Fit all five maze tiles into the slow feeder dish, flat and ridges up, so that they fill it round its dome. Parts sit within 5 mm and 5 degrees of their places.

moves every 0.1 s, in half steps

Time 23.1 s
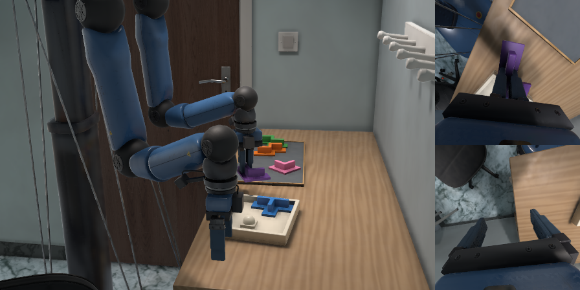C518 R501635504500600500516500599094e447602558 L520643636500600500598500519012e454604677

L480500391498530500500
L480500393500530502500
L482500394500532502500
L482500394498532500500
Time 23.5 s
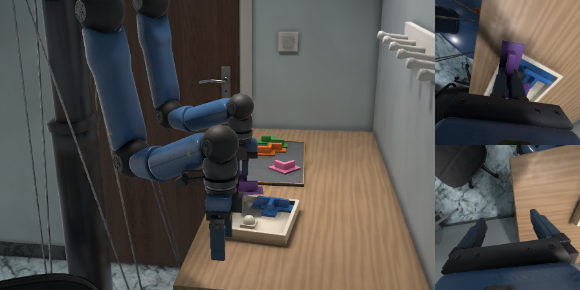C518 R501635504500600500516500599094e447602558 L515643613500600500600500495012e461603668

L481504396498530500500
L482508404498528500500
L486514421498522500500
L490516443498516500500
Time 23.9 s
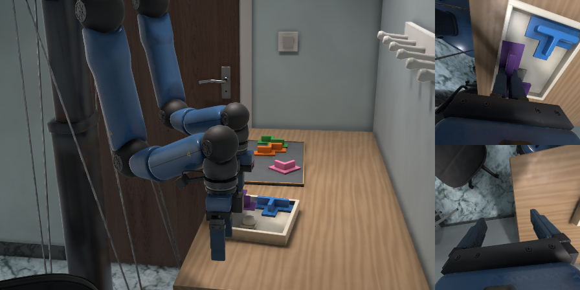C518 R501635504500600500516500599094e447602558 L511645593500600500597500475012e465600657

L495514466498510502500
L497512483498506502500
L499508494
L500506500
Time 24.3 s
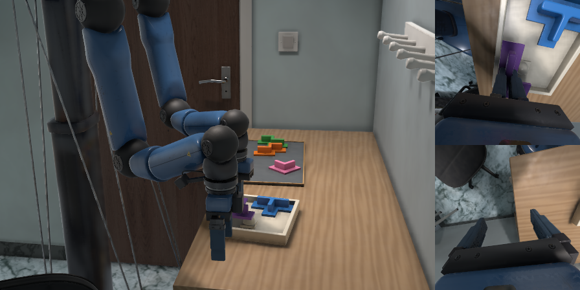C518 R501635504500600500516500599094e447602558 L510648587500600499595500469012e466599654

L500506502
hold
L500500500
hold
hold
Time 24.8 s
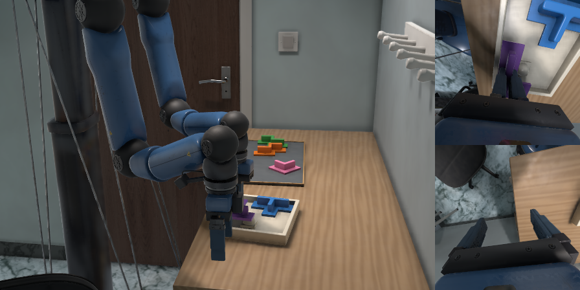C518 R501635504500600500516500599094e447602558 L510649588500600499595500469012e466599654

L500508500500500498500
L500518498
L498524500
L500526500
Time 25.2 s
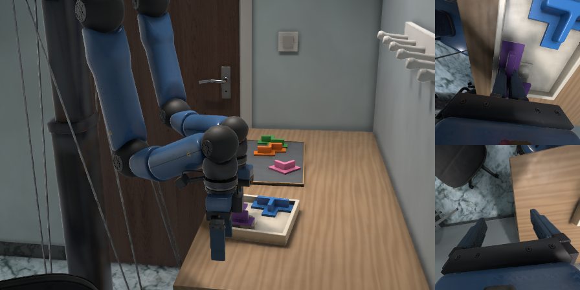C518 R501635504500600500516500599094e447602558 L510653587500600499595499469012e466599654

L498522500
L495516497
L494512499
L498508500
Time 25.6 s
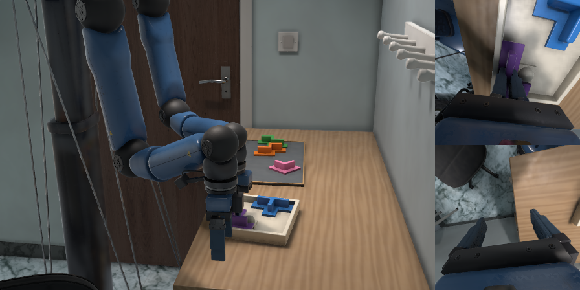C518 R501635504500600500516500599094e447602558 L510657587500600499595499469012e466599655

L500508500
L500510500
L500510500
L500508500
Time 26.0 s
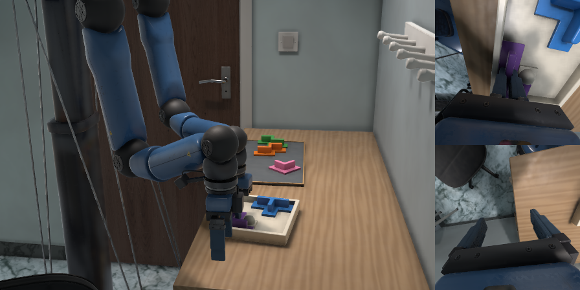C518 R501635504500600500516500599094e447602558 L510659587500600500595500469012e466599655

hold
L500502500500500500500
hold
hold
L500502500500500500510
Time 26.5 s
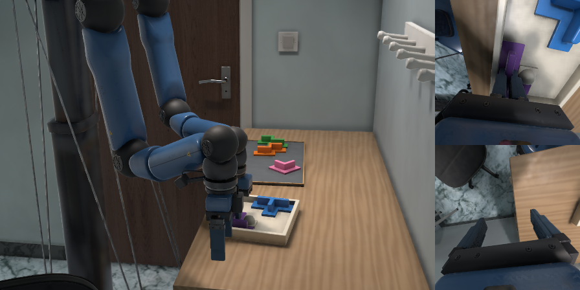C518 R501635504500600500516500599094e447602558 L510659587500600500595500470012e466599654

L500502500500500500506
hold
hold
hold
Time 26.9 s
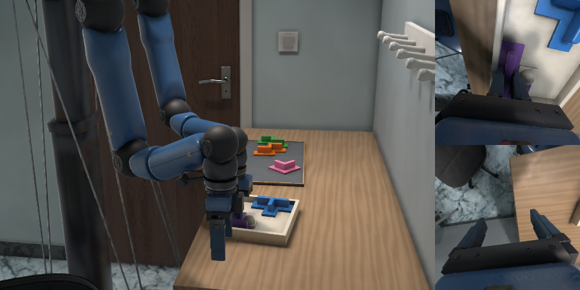C518 R501635504500600500516500599094e447602558 L510660587500600500595500470018e466599654

hold
hold
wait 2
L500492500
L500482502
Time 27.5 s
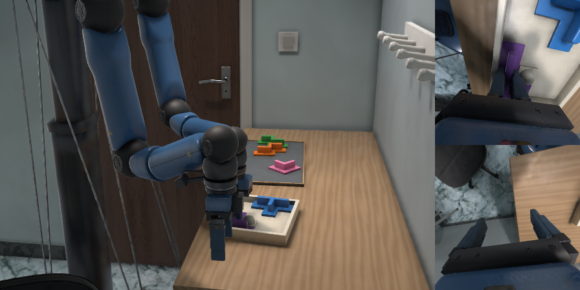C518 R501635504500600500516500599094e447602558 L510659587500600500595500470018e466599654

L500470502
L501460506500498500500
L505456524500492500500
L509458545500484500512
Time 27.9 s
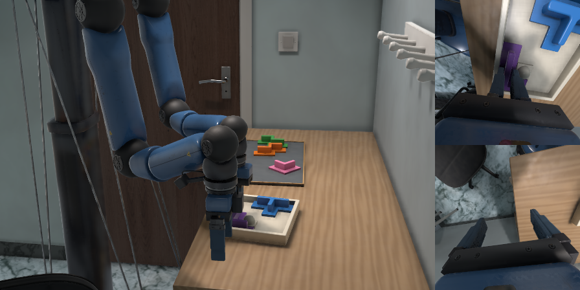C518 R501635504500600500516500599094e447602558 L510651589500600500596500472018e465600656

L515468571500476500500
L521480592500470500500
L521490601500466500500
L521496603500464500500
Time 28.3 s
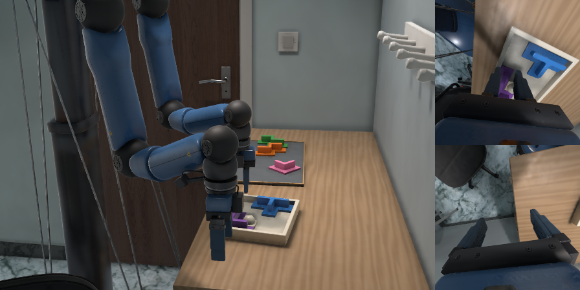C518 R501635504500600500516500599094e447602558 L515646608500600499600499494030e461603667

L523500603502466500500
L523500603502466500500
L523500603500464500500
L523502603500464500500
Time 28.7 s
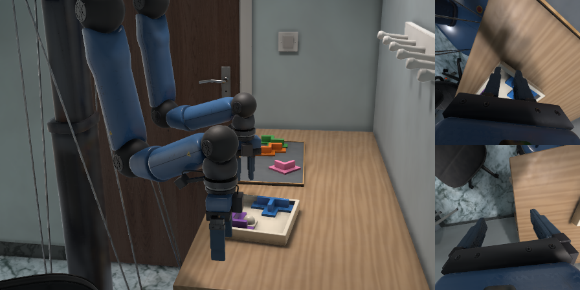C518 R501635504500600500516500599094e447602558 L520646631500600499598500521030e455604676

L522502605502466500500
L522500605502466500500
L525500604502464498500
L525502604502464498500
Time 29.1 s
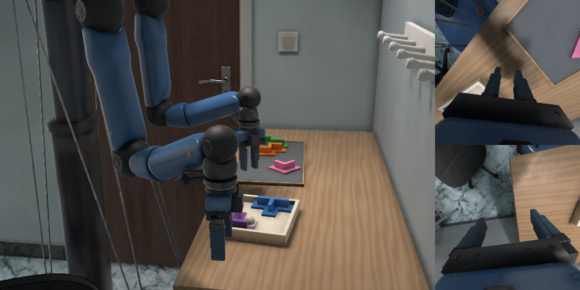C518 R501635504500600500516500599094e447602558 L525646654500600499588500547030e451605680

L525500604502466500500
L523500603502466500500
L524500605502464500500
L524500605502464500500
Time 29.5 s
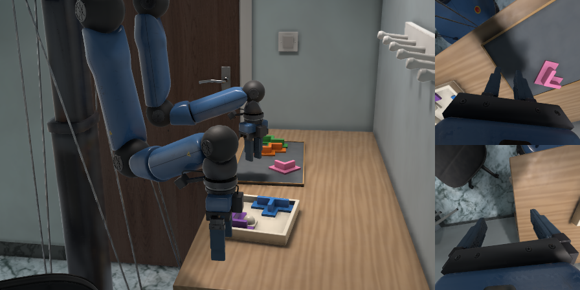C518 R501635504500600500516500599094e447602558 L530646677500600499573501569030e452604680

L524500605502466500500
L525500604502466498500
L527500604502466498500
L526502606502466500500
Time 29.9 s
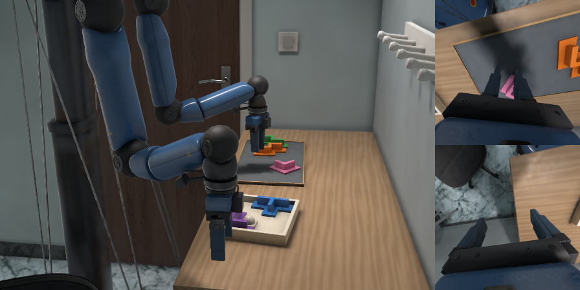C518 R501635504500600500516500599094e447602558 L536646700500600499552500585030e459604683

L524504605502464500500
L525506604500464500500
L525512602500466500500
L523516593502470500500
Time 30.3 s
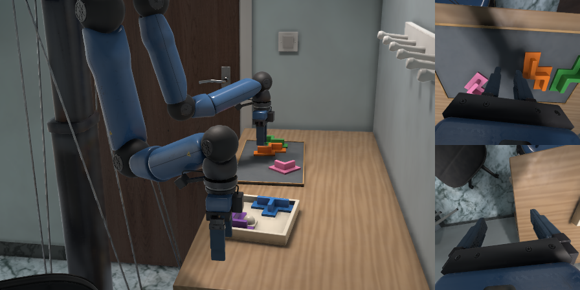C518 R501635504500600500516500599094e447602558 L541648723500600499527501596030e470602690

L519518576502476500500
L513516556502482498500
L507512534502488498500
L505508515
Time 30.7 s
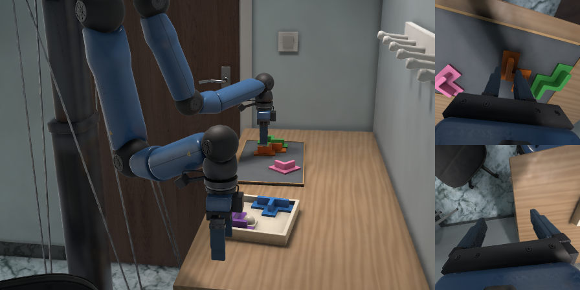C518 R501635504500600500516500599094e447602558 L544651736500600500513500599030e475599696

L503504505
L500500500500500500500
L500500500
hold
hold
